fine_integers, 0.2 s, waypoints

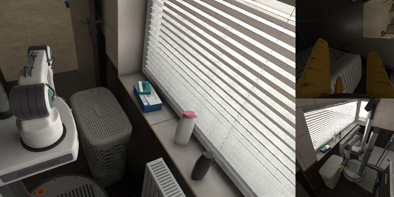R 132 464 666, 11 69 -72, -11 72 68, 101. Camera 124 -585 1599, 39 65 -65, 89 -45 9
13156,46445,66557,-999,27824,11116,10080

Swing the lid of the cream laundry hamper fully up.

13164,46589,65313,-988,27817,11106,10080
